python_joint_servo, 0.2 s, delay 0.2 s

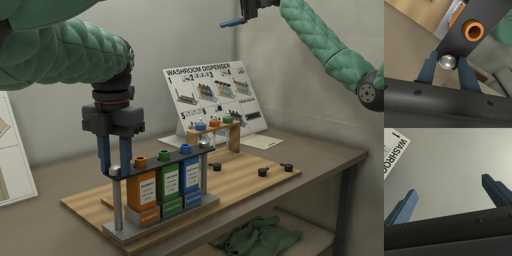R joints 33 11 11 93 66 -80 19, 937 -289 467, 60 76 -25, -18 44 88, 110. L joints 39 63 -63 114 62 -81 159, 616 367 161, 0 0 -100, -93 -35 0, 36. Torso joints 945. Base. Camera 7 753 444, 69 -67 -28, -70 -72 0
right.servo_j([0.584, 0.184, 0.198, 1.616, 1.151, -1.393, 0.324])
right.gripper.move(0.110)
left.servo_j([0.676, 1.096, -1.095, 1.997, 1.080, -1.415, 2.777])
left.gripper.move(0.036)
torso.move(0.945)
base.move(0.000, 0.000, 0.000)

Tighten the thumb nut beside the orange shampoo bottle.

left.servo_j([0.675, 1.096, -1.096, 1.994, 1.081, -1.414, 2.775])
left.gripper.move(0.000)
